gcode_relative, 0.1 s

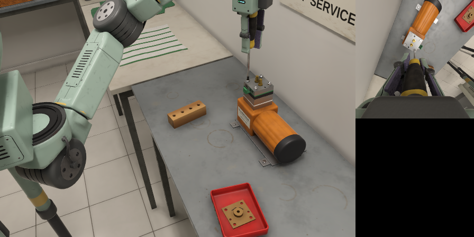R 756 89 274, 0 1 -100, -86 -51 -1, 24. Base. Camera 375 -552 665, 19 74 -64, 93 -34 -11

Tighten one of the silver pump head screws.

G91 G1 X0.0 Y0.0 Z0.0 A0.0 B0.0 C-12.9 S0.0
